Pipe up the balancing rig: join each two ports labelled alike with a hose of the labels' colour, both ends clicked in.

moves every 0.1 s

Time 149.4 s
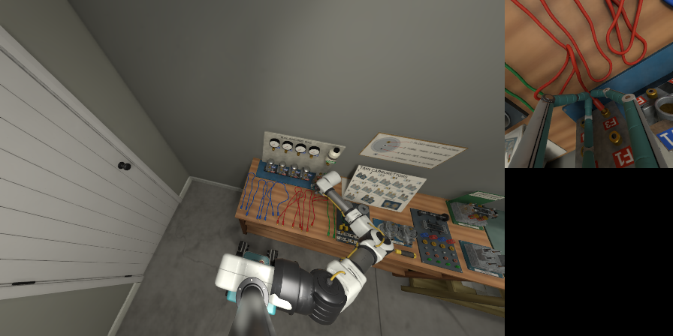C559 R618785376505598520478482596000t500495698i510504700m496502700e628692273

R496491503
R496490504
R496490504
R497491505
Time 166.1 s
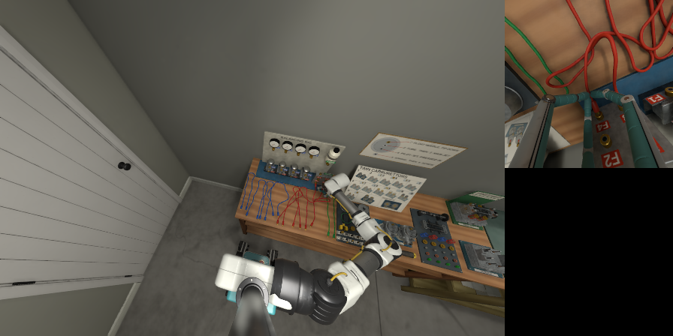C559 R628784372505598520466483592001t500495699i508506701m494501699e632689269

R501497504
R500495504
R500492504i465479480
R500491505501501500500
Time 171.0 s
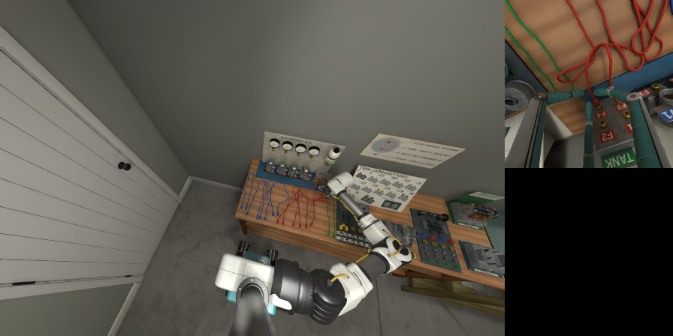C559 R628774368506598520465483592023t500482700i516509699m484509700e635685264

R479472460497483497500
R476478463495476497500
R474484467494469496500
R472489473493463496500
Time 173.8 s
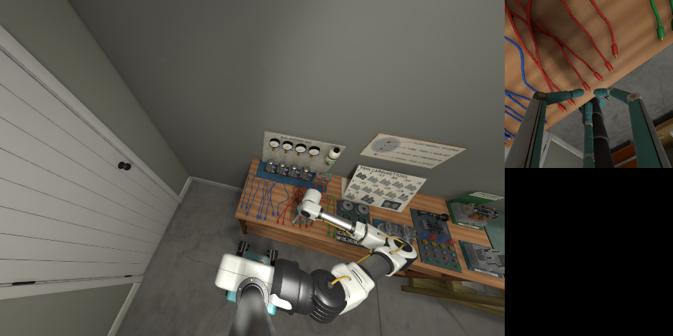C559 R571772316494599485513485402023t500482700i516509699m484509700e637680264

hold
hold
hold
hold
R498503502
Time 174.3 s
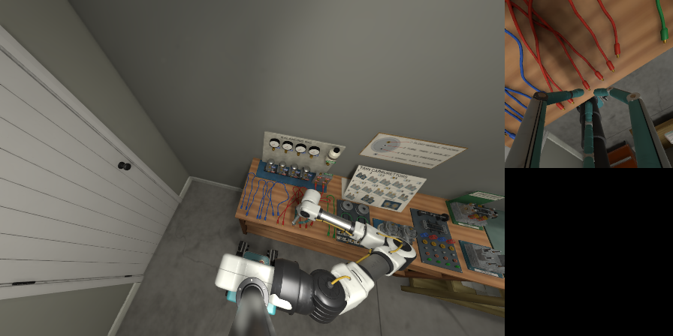C559 R570773316494599484518485403023t500482700i516509699m484509700e637680264

R499508504502500499500
R499516508503501499500
R499522511504501498500
R499527514505501498500
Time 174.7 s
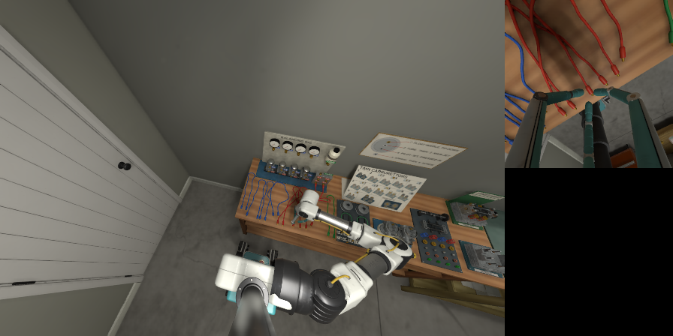C559 R570778319495599487517488402023t500482700i516509699m484509700e636683265

R499529514505501498500
R499527511
R499523507503501499500
R499518503
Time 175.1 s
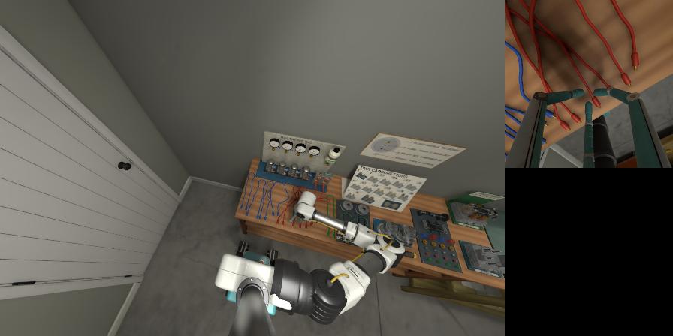C559 R571787322497599490516491402023t500482700i516509699m484509700e634687267

R498514499
R498509497
R498506496t500503500i498499500m503499500
R498503497t500505500i496498500m505497500
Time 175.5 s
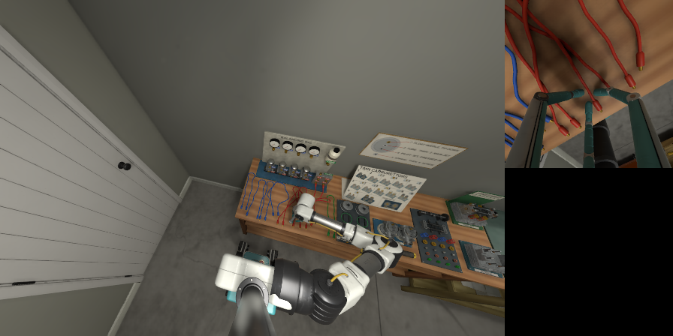C559 R570790322497600491516492402020t500484700i514508699m486508700e633689266

R498502498t500505500i496498500m505497500
Rt500505500i496498500m505497500
Rt500505500i496497500m505497500
Rt500505500i496497500m505497500
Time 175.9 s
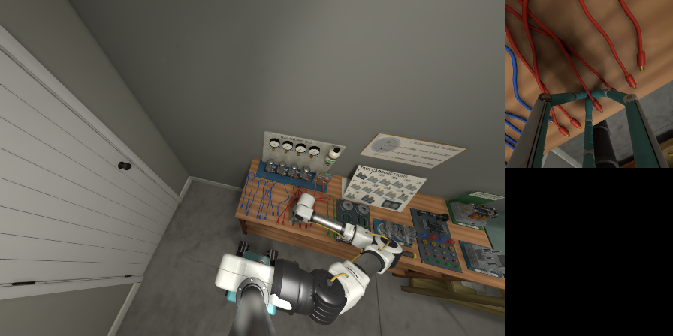C559 R570790322497600492516492402009t500490699i511506700m491505700e633689266

Rt500505500i495497500m506497499
Rt500505500i494497499m507497499
R499501498t500506500m507496499
Rt500507499i497499499m507496499
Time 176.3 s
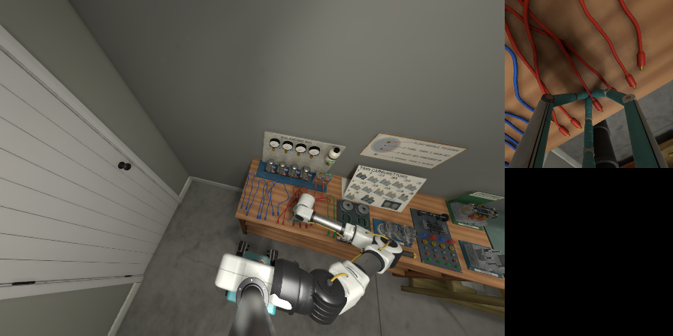C559 R570790322497600492516492402005t500492700i511506701m494503701e633689266

Rt500507499m508496499
R499498497t500508497i489493496m511495495
R499494497t500514494i481488492m518490491
R499486498t500519492i474485488m525486487
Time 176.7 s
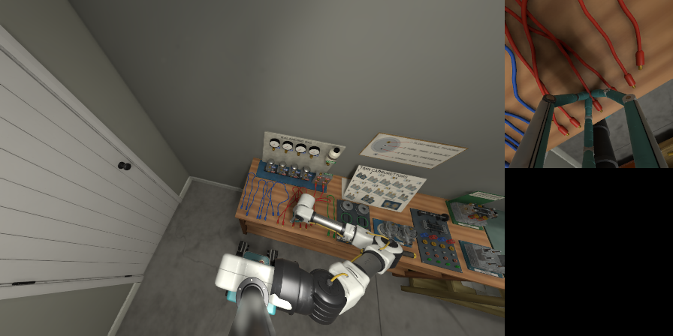C559 R570790322497600491516492402002t500495700i510506700m495502701e633689266

R499479500t500519492
R499479500
R499483499
R499489499
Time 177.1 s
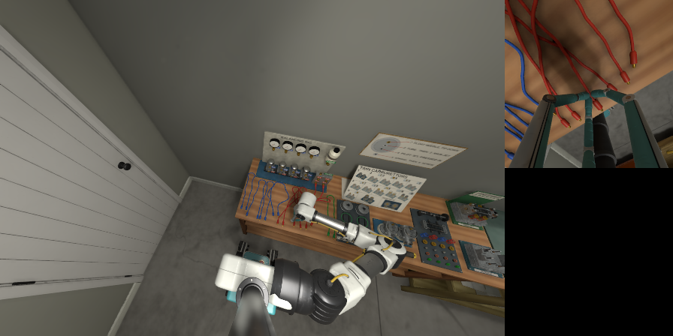C559 R570784322497600491516492402001t500495700i510506700m495502701e634687266

hold
hold
hold
hold
R500495501500503500500t500524489i468481484m532482482
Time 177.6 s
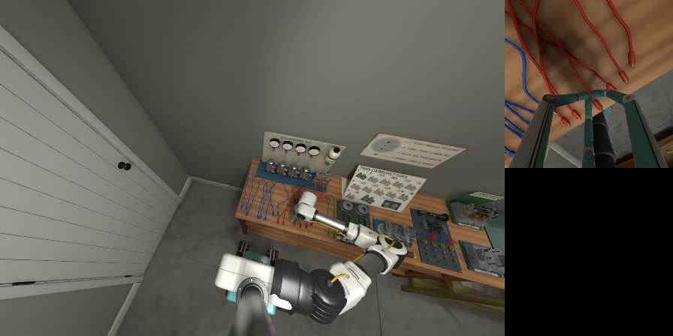C559 R570783322497600491516492402001t500495700i510506700m495502701e635686266

R502492502500506499500t500525488i466480482m533481480
R506485504501513498500t500525488m534481480
R510479506501520498500i466480482
R515471509502528497500
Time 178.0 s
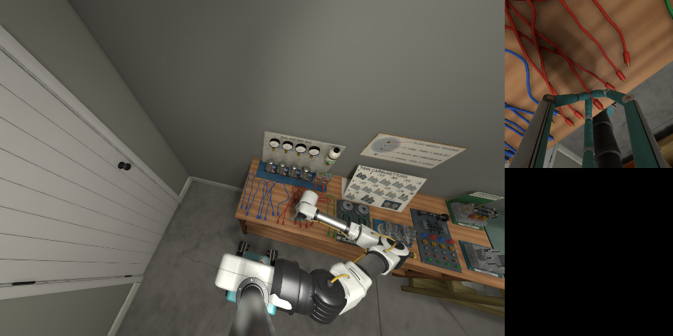C559 R572780323497600492505492400001t500496699i510506700m495502701e635685265

R518465511502534497500
R521461513503539496500
R522459514503542497500e510480488
R523463515503543497500e509481489
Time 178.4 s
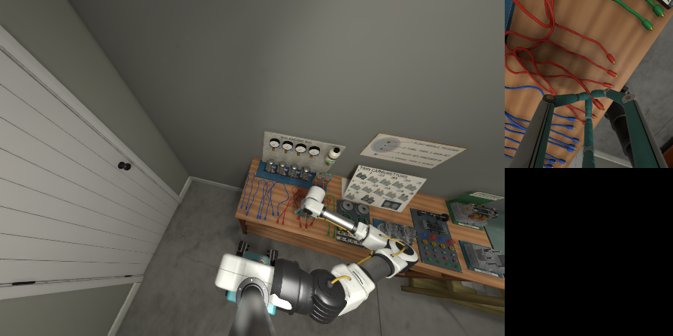C559 R579768327498600496466496406001t500496699i510506700m496502701e638680261

R523468515503544497500
R523476515504544498500
R523483514504544498500
R523489515504544499500
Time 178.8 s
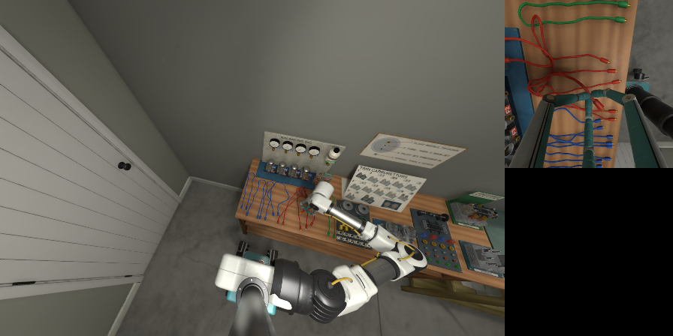C559 R586760332499600501426500433001t500496699i510505700m496502701e640676259

R523494515504544499500
R523497515504544500500
R523499515504543500500
R523499514505543501500
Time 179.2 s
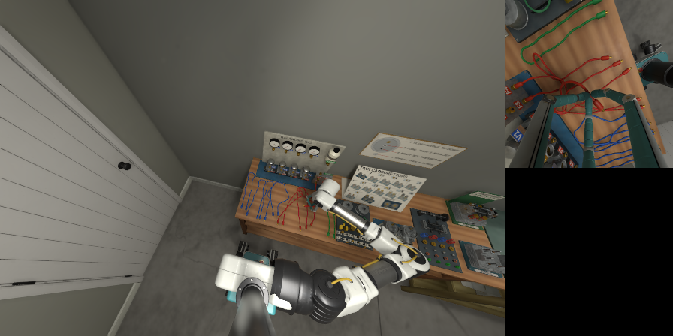C559 R594759338501600505403502474001t500496699i510505700m496502701e641676256

R524499514505544501500
R524498515506544502500
R524499515505544502500e502498494
R525499516505544503500
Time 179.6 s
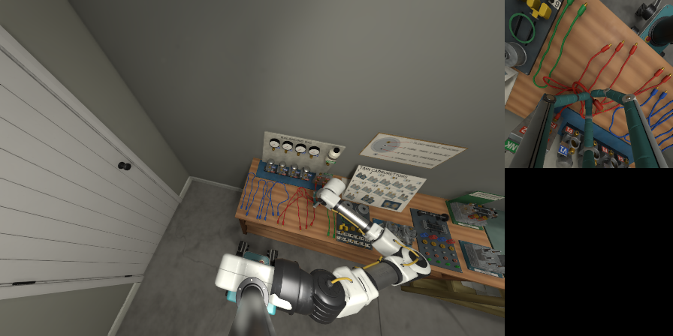C559 R602759343502600509402500522001t500496699i510505700m496502701e641677254

R526500517505543503500
R528500518506543504500
R530502518506543504500
R531503520506543505500
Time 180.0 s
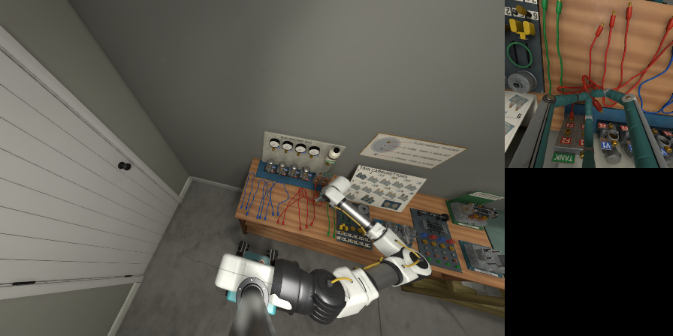C559 R611759349503599514423494564000t500496699i510505700m496502701e641677254

R531504521506542505500
R529506523506538505500
R526508523505534504500
R521512523504527504500
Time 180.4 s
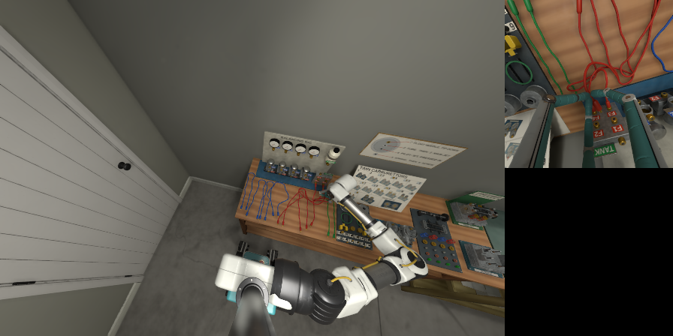C559 R621762356505598518458486590001t500496699i510505700m496502701e640679255

R516514523503522503500
R511515521503515502500
R507514518502510501500e494507514
R504510513501506501500
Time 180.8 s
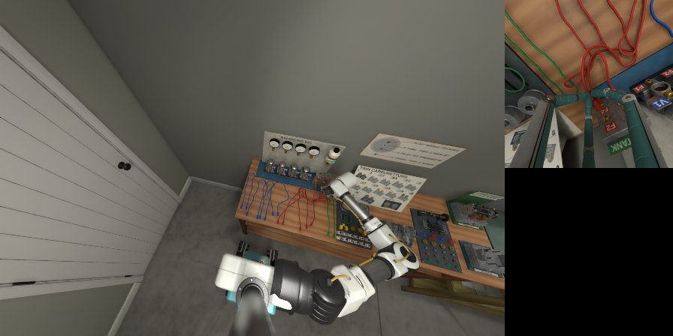C559 R626766363505598520478482596001t500496699i510505700m496502701e638683259

R501507509
R500503505501502500500
hold
hold
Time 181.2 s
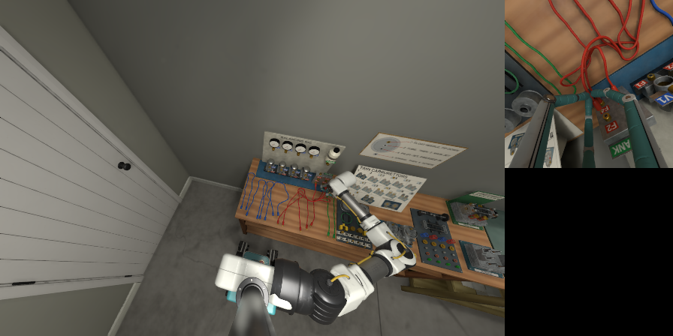C559 R627769366505598520481481596001t500496699i510505700m496502701e637683261

hold
hold
R498498503
R498497506
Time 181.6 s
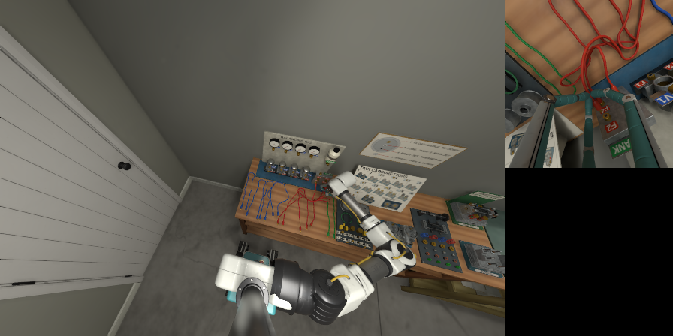C559 R627769366506598520481481596001t500496699i510505700m496502701e637683261

R498496510
R498496511
R499497510
R500499507
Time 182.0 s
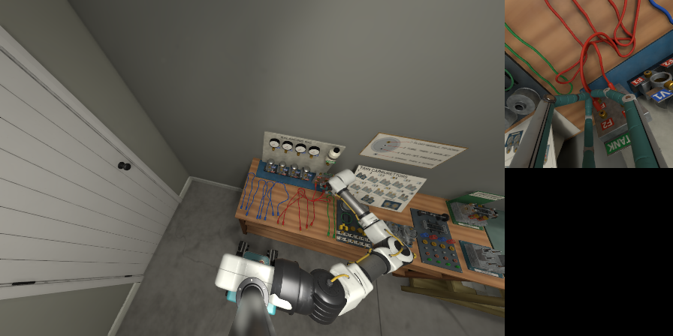C559 R627768369505598520481481596001t500496699i510505700m496502701e635684264

R501500504
R501502503
R501502502
R501502502
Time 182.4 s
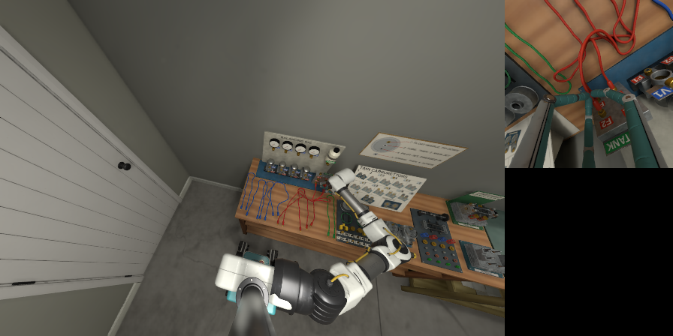C559 R627769371505598520481481596001t500496699i510505700m496502701e635684266

R501502502
R501502503
R501501503
R500499504
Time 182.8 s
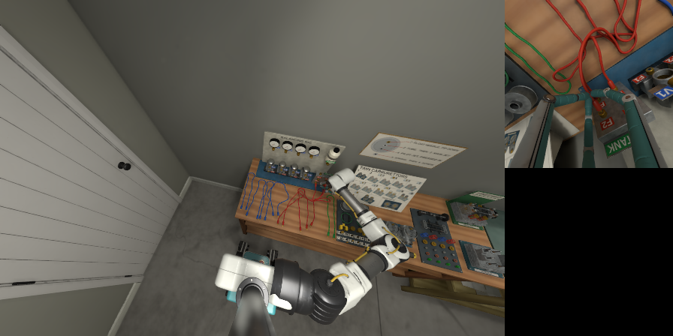C559 R628770372505598520481481596001t500496699i510505700m496502701e634685267

R500497504
R500494505
R500492505
R500491505
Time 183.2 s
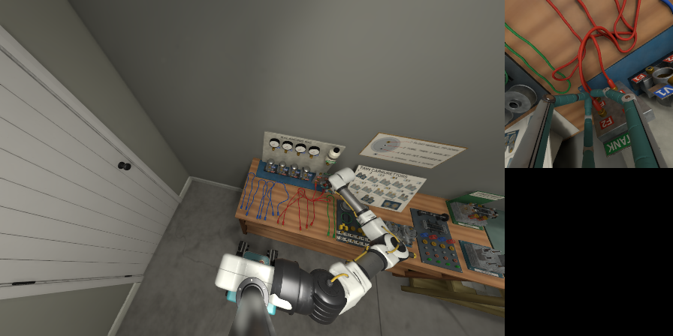C559 R628770372505598520481482596001t500495699i510504700m496501700e634685268

R500492505
R500493505
hold
hold
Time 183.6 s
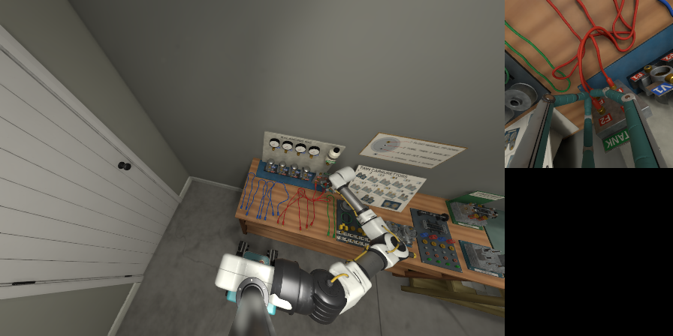C559 R629768373505598520481482596001t500495699i510503700m496500700e634684268

hold
hold
R500496505t500528487i463481480m536482479
R501496508t500529487i462481480m536481478
R501496512
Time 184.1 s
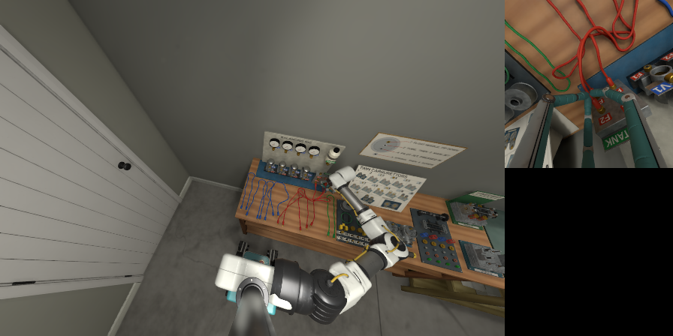C559 R629768374505598519481482596001t500494699i510503700m496500700e634684269

R501496515
R501495518
R501495519i461482479
R501495518
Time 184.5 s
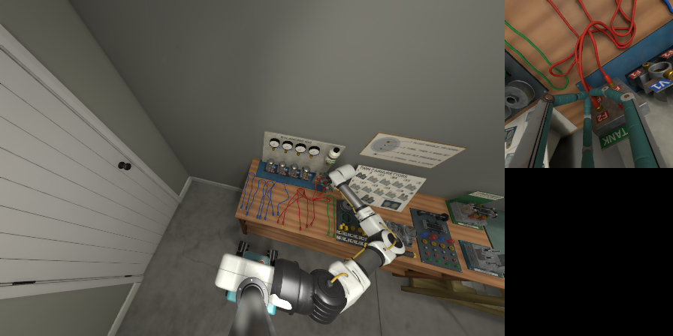C559 R629768377505598518481483597002t500493699i511500700m496498700e633685273

R500493517
Rt500532486
hold
hold
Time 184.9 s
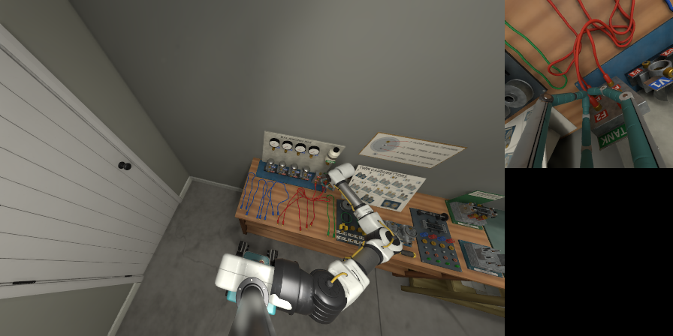C559 R629768378505598518481483597006t500490700i511497700m496495699e632685275

R500493513
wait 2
R499495507
R498496502
R498498496
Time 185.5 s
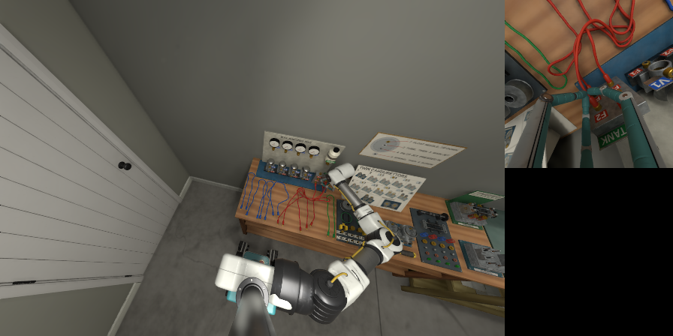C559 R629768378505598518481483597006t500490700i511497700m496495699e632685274

R498499493t500533486i462488480m535486480
R498499493t500524490i471493486m525492486
Rt500505497i490502496m505503496
R498499497t500491500i503509500m491510500
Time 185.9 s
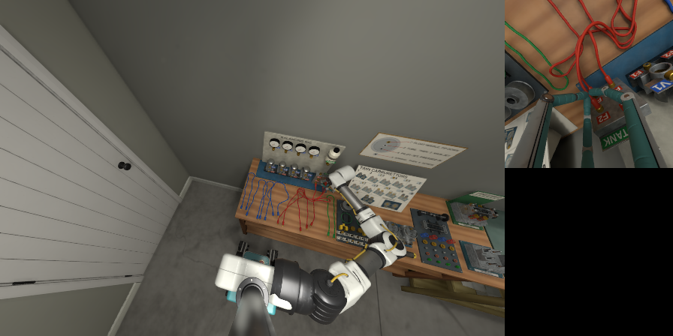C559 R629768375506598520481482596002t500493699i511500699m496498699e633685270

Rt500488501i505509500m489511500
R497496497t500487502i504510501m488511502
R497492494t500492501i503503500m492507501
R496484488t500499500
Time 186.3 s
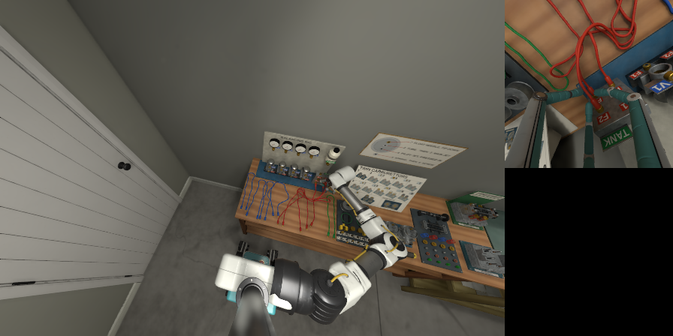C559 R629768374506598520481481596027t500479700i516510700m483511700e634685268

R494477481t500502500i500499500m501499500
R489471472499497500500t500503500m503498500
R485468466499494499500m503498500
R479471463497487498500e514481473
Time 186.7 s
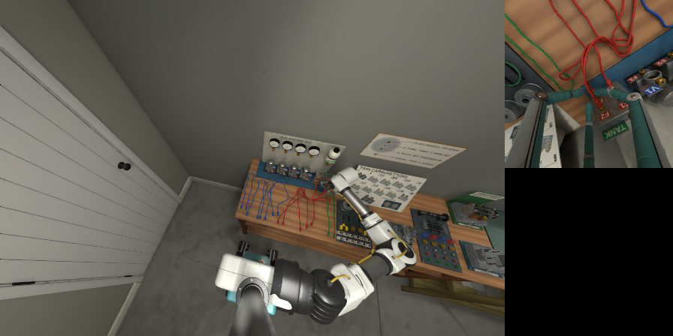C559 R626760367505598520479481596024t500482700i516509700m484510700e637681262

R475476463497481497500
R470485467495473496500
R466493472494467496500
R463499477493462495500
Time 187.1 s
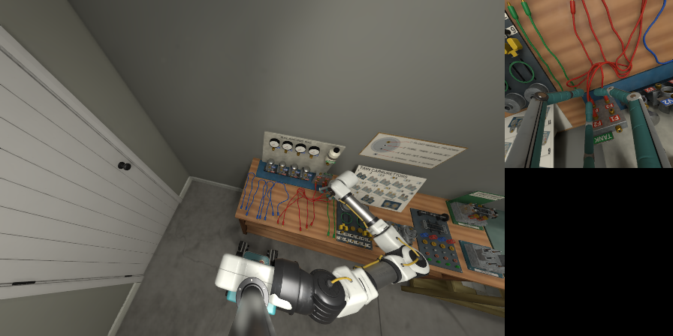C559 R618755356505598518455486588023t500482700i516509700m485509700e640677256

R462502480493459495500
R461503482493458495500
R461504482493457496500
R461504483493457497500
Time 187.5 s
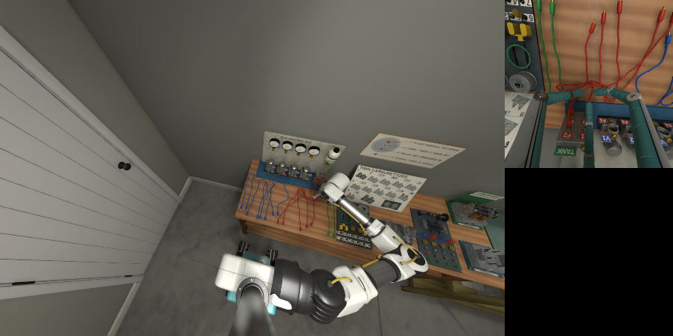C559 R606756350503599512420495560023t500482700i516509700m485509700e640677257

R462504482494457497500e498499508
R461504482494457498500
R462504482494457498500
R461504482494457499500
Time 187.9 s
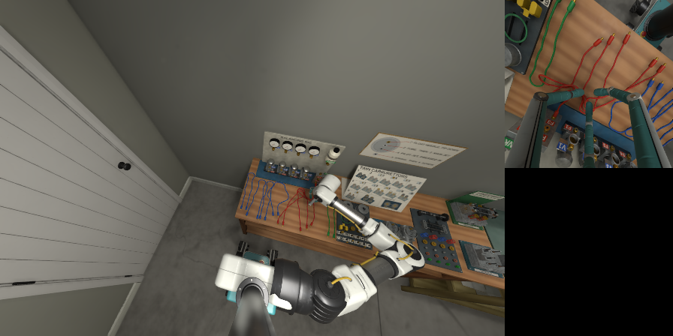C559 R594757344502600507401501517023t500482700i516509700m485509700e639677261

R462504482494457500500
R461504483494456500500
R461504482495456501500
R461505482495456501500
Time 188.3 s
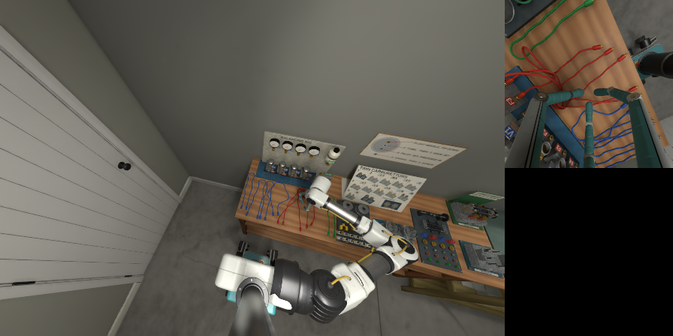C559 R582759339500600501405501469023t500482700i516509700m485509700e637679266

R462505482495457502500
R462506482495457503500
R462508483495457503500e492504516
R462510483496457504500e491504516
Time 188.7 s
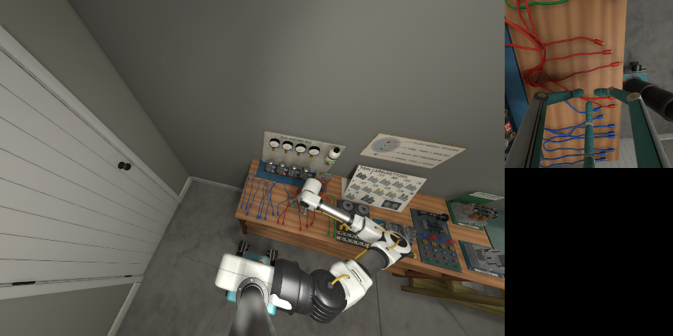C559 R571761333499600495430496429023t500482700i516509700m485509700e634681271

R461512482496457504500
R461514482496457505500
R461515482496457506500
R462516482496458506500
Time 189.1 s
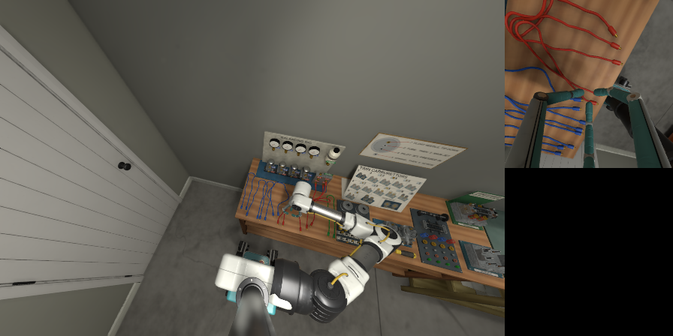C559 R560765328498600491464490407023t500482700i516509700m485509700e630684277

R464515483496459507500
R468514485497464506500
R473511488498469506500
R480508490498477504500
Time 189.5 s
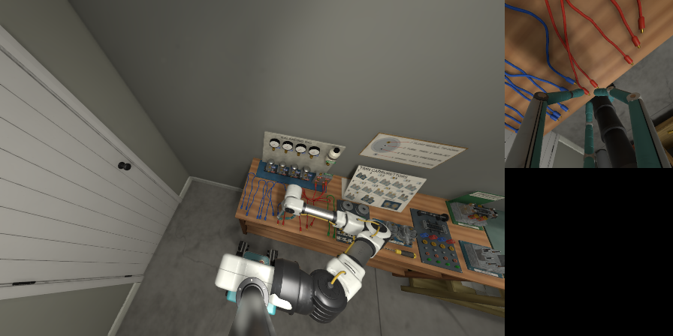C559 R549771322496599485512485402023t500482700i516509700m485509700e626687282

R485505493499484503500
R491503495499491502500
hold
hold
